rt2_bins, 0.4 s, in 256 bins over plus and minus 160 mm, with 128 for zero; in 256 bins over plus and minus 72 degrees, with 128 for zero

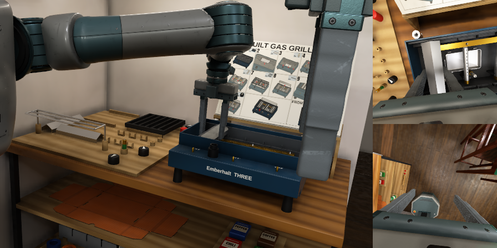R 668 -95 361, 0 0 -100, 0 -100 0, 128. L 413 645 120, 0 1 -100, 99 -13 0, 54. Base. Camera 644 -469 468, -26 92 -27, 95 29 8

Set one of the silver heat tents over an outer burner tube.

0 128 128 128 128 128 128 0 128 128 119 128 128 128 168 128 128 128
